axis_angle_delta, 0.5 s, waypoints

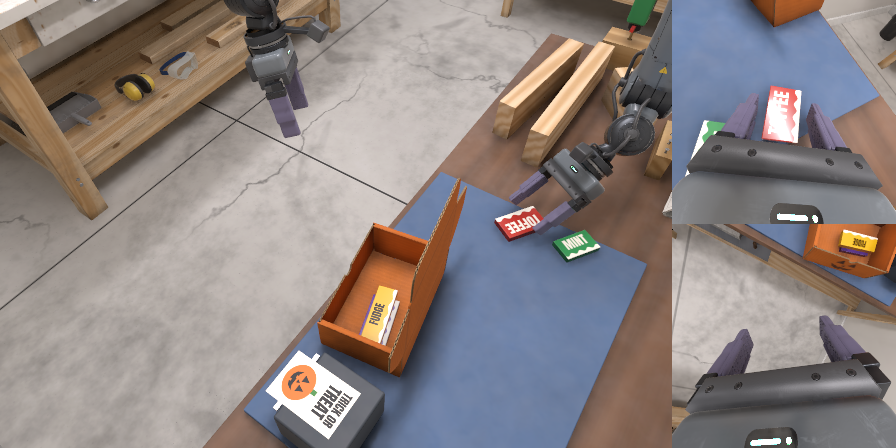R 383 65 1030, 5 31 -95, 82 53 22, 94. L 200 457 847, 64 -42 -64, -55 -84 0, 69. Base. Camera 883 565 1596, -48 -41 -78, -60 80 -5

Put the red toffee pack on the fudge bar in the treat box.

right position: 0.0 0.0 0.0
left position: 1.0 -0.7 -1.8; rotation: 0.90 0.43 -0.03 0.5; gripper: 4.6
